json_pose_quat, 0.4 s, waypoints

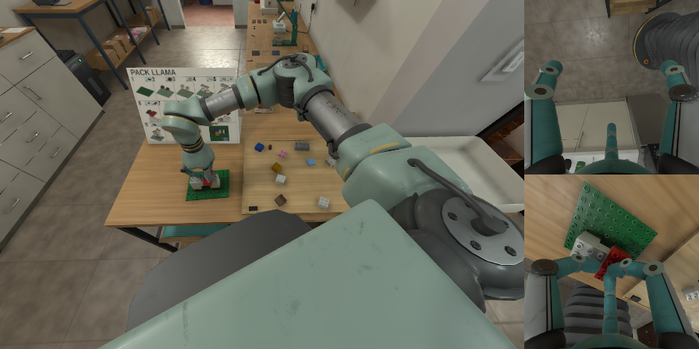R 478 -11 926, 0 0 -100, -36 -93 0, 10, tips 0 -26 131, 6 -1 131, -7 1 131. L 292 450 1166, 0 0 -100, 0 -100 0, 142, tips 0 82 147, 71 -41 147, -71 -41 147. Base. Head -27 56. Camera 90 -29 1437, 50 -25 -83, -45 -89 0
{"right": {"position": [0.478, -0.011, 0.926], "rotation": [0.001, -0.983, 0.183, 0.000], "gripper": 0.010, "thumb": [0.000, -0.026, 0.131], "index": [0.006, -0.001, 0.131], "middle": [-0.007, 0.001, 0.131]}, "left": {"position": [0.292, 0.450, 1.166], "rotation": [0.002, 1.000, 0.000, -0.001], "gripper": 0.142, "thumb": [0.000, 0.082, 0.147], "index": [0.071, -0.041, 0.147], "middle": [-0.071, -0.041, 0.147]}, "base": [0.000, 0.000, 0.000], "head": [-0.468, 0.978]}

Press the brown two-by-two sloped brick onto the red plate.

{"right": {"position": [0.477, -0.011, 0.929], "gripper": 0.012, "thumb": [0.000, -0.030, 0.133], "index": [0.005, 0.002, 0.133], "middle": [-0.006, 0.002, 0.133]}, "left": {"position": [0.291, 0.449, 1.166], "rotation": [0.001, 1.000, 0.000, -0.001]}, "base": [0.000, 0.000, -0.001]}
